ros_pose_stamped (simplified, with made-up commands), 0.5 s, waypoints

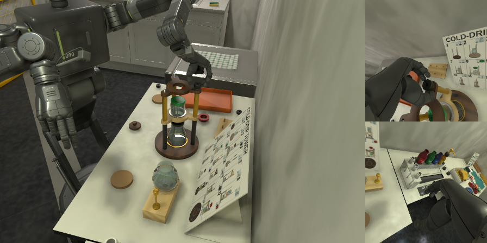R 480 -268 342, 0 0 -100, 94 -34 0, 69, tips 16 5 124, 21 90 125, 4 89 125, -10 40 66, -21 39 60. L 519 213 322, 1 -1 -100, -39 -92 1, 34, tips 15 -22 124, 24 -72 126, 6 -71 125, -10 -41 66, -21 -39 59. Base. Camera 1048 -465 803, -52 60 -61, 73 68 4
right_pose: {position: {x: 0.4797, y: -0.2681, z: 0.3421}, orientation: {x: -0.818, y: -0.575, z: 0.000, w: 0.002}}
right_gripper: {position: 0.0695}
right_thumb: {thumb_x: 0.0155, thumb_y: 0.0052, thumb_z: 0.1243}
right_index: {index_x: 0.0211, index_y: 0.0899, index_z: 0.1252}
right_middle: {middle_x: 0.0036, middle_y: 0.0894, middle_z: 0.1249}
right_ring: {ring_x: -0.0099, ring_y: 0.0402, ring_z: 0.0663}
right_little: {little_x: -0.0214, little_y: 0.0392, little_z: 0.0598}
left_pose: {position: {x: 0.5187, y: 0.2128, z: 0.3220}, orientation: {x: 0.980, y: -0.199, z: 0.004, w: 0.003}}
left_gripper: {position: 0.0345}
left_thumb: {thumb_x: 0.0153, thumb_y: -0.0221, thumb_z: 0.1242}
left_index: {index_x: 0.0235, index_y: -0.0719, index_z: 0.1256}
left_middle: {middle_x: 0.0064, middle_y: -0.0714, middle_z: 0.1254}
left_ring: {ring_x: -0.0099, ring_y: -0.0405, ring_z: 0.0656}
left_little: {little_x: -0.0214, little_y: -0.0388, little_z: 0.0595}
base: {forward: 0.0000, left: 0.0000, turn_left: 0.000}

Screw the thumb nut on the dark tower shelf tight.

right_pose: {position: {x: 0.4799, y: -0.2685, z: 0.3416}, orientation: {x: -0.818, y: -0.575, z: 0.000, w: 0.002}}
right_gripper: {position: 0.0693}
right_thumb: {thumb_x: 0.0154, thumb_y: 0.0054, thumb_z: 0.1243}
right_middle: {middle_x: 0.0036, middle_y: 0.0888, middle_z: 0.1257}
right_ring: {ring_x: -0.0104, ring_y: 0.0399, ring_z: 0.0662}
right_little: {little_x: -0.0212, little_y: 0.0392, little_z: 0.0599}
left_pose: {position: {x: 0.5179, y: 0.2121, z: 0.3223}, orientation: {x: 0.998, y: 0.058, z: -0.001, w: 0.001}}
left_gripper: {position: 0.0344}
left_thumb: {thumb_x: 0.0156, thumb_y: -0.0223, thumb_z: 0.1242}
left_index: {index_x: 0.0234, index_y: -0.0717, index_z: 0.1255}
left_middle: {middle_x: 0.0064, middle_y: -0.0715, middle_z: 0.1254}
left_ring: {ring_x: -0.0099, ring_y: -0.0407, ring_z: 0.0656}
left_little: {little_x: -0.0210, little_y: -0.0388, little_z: 0.0594}
base: {forward: 0.0000, left: -0.0001, turn_left: 0.000}
